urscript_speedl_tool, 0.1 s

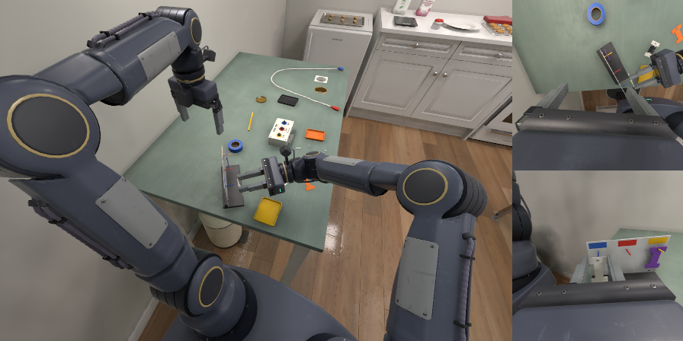R -43 518 372, -97 19 -15, -15 0 99, 34. L -150 366 467, 0 100 0, 88 0 -48, 110. Camera 620, 0 78 63, 100 0 0

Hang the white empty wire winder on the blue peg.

speedl(in_tool([-0.002, 0.009, 0.035, 0.00, 0.00, 0.00]), a=5) # right
rq_move(197) # right
speedl(in_tool([0.000, 0.000, 0.000, 0.00, 0.00, 0.00]), a=5) # left
rq_move(0) # left
